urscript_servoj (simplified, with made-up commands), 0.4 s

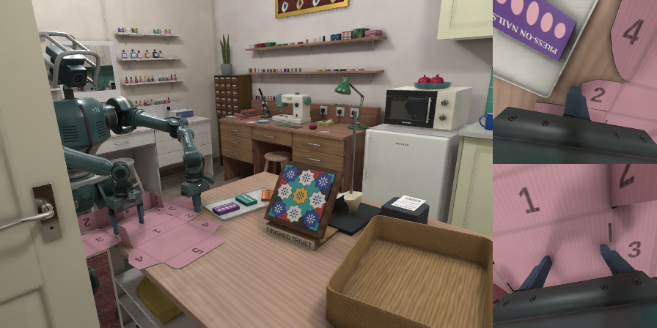R joints 91 16 -116 80 -84 64 -119, 497 -64 15, 1 0 -100, 2 -100 0, 92. L joints 80 21 -97 54 89 -75 34, 595 178 14, 1 0 -100, 0 -100 0, 0. Torso joints 354. Base. Camera 1536 -593 557, -63 72 -29, 76 65 -4
right: servoj([1.5952, 0.2772, -2.0317, 1.3963, -1.4679, 1.1253, -2.0737])
right: rq_move(43)
left: servoj([1.3976, 0.3679, -1.7016, 0.9381, 1.5517, -1.3131, 0.5859])
left: rq_move(255)
set_torso([0.354])
set_base([0.000, 0.000, 0.0000])

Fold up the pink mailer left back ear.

right: servoj([1.5653, 0.2628, -2.0524, 1.3749, -1.4763, 1.1214, -2.0861])
right: rq_move(41)
left: servoj([1.4420, 0.3619, -1.7198, 0.9546, 1.5882, -1.3352, 0.5992])
left: rq_move(254)
set_base([0.000, 0.000, 0.0002])
